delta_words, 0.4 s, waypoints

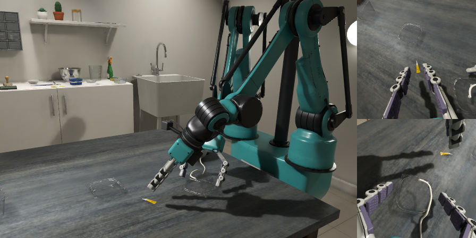R 77 424 818, -28 83 -48, -86 0 51, 116. L -50 373 718, -53 82 20, 35 0 94, 35. Camera 446, 1 26 97, 100 -2 0

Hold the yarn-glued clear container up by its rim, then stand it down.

R down 2 cw 1 close 36 L right 0
